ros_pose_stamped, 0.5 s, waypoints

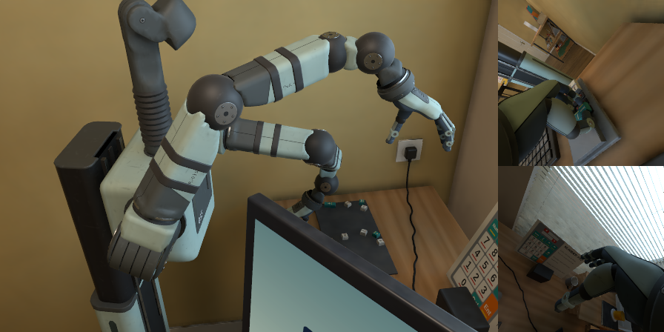R 562 15 564, 0 0 -100, 100 0 0, 81, tips 13 -10 103, 18 89 104, 3 90 105, -11 90 102. L 300 343 26, 1 0 -100, 96 28 1, 7, tips 15 -25 91, 15 -51 92, 5 -38 53, -8 -36 47. Base. Camera 402 -822 1065, -16 81 -56, 99 16 -6
right_pose: {position: {x: 0.5624, y: 0.0148, z: 0.5644}, orientation: {x: 0.707, y: 0.707, z: -0.002, w: 0.000}}
right_gripper: {position: 0.0806}
right_thumb: {thumb_x: 0.0125, thumb_y: -0.0103, thumb_z: 0.1033}
right_index: {index_x: 0.0178, index_y: 0.0890, index_z: 0.1043}
right_middle: {middle_x: 0.0033, middle_y: 0.0896, middle_z: 0.1053}
right_ring: {ring_x: -0.0106, ring_y: 0.0899, ring_z: 0.1022}
left_pose: {position: {x: 0.2995, y: 0.3427, z: 0.0260}, orientation: {x: 0.602, y: 0.799, z: 0.003, w: 0.005}}
left_gripper: {position: 0.0067}
left_thumb: {thumb_x: 0.0148, thumb_y: -0.0252, thumb_z: 0.0907}
left_index: {index_x: 0.0153, index_y: -0.0509, index_z: 0.0920}
left_middle: {middle_x: 0.0055, middle_y: -0.0381, middle_z: 0.0525}
left_ring: {ring_x: -0.0082, ring_y: -0.0359, ring_z: 0.0471}
base: {forward: 0.0000, left: 0.0000, turn_left: 0.000}

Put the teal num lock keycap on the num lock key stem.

right_pose: {position: {x: 0.5628, y: 0.0146, z: 0.5642}, orientation: {x: 0.707, y: 0.707, z: -0.002, w: 0.000}}
left_pose: {position: {x: 0.2998, y: 0.3429, z: 0.0259}, orientation: {x: 0.602, y: 0.799, z: 0.003, w: 0.005}}
left_gripper: {position: 0.0099}
left_thumb: {thumb_x: 0.0147, thumb_y: -0.0224, thumb_z: 0.0908}
left_index: {index_x: 0.0152, index_y: -0.0529, index_z: 0.0922}
left_middle: {middle_x: 0.0055, middle_y: -0.0381, middle_z: 0.0524}
left_ring: {ring_x: -0.0082, ring_y: -0.0355, ring_z: 0.0471}
